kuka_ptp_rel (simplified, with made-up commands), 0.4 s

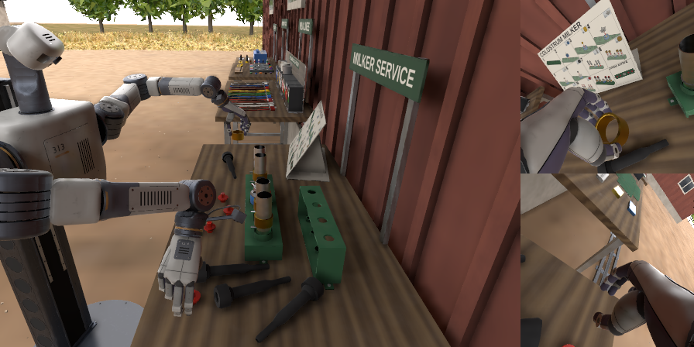R joints 106 28 -117 96 -96 103 -40, 540 -217 100, -11 -2 -99, 19 -98 0, 36, tips 15 21 125, 24 72 126, 6 72 125, -10 40 66, -22 39 59. L joints 65 109 -61 107 78 -61 35, 409 610 197, 0 0 -100, -87 -49 0, 47, tips 13 -16 124, 21 -78 125, 4 -79 126, -13 -71 122, -28 -73 109. Torso joints 588. Base. Camera 797 -680 641, -20 88 -43, 97 22 1

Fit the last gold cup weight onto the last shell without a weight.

R: GRIP(36.2)
L: PTP_REL {A1 0.62, A2 -15.25, A3 11.20, A4 0.47, A5 -7.99, A6 -16.99, A7 8.86}
L: GRIP(32.4)
L: SET_thumb({thumb_x 1.5, thumb_y -0.1, thumb_z -0.1})
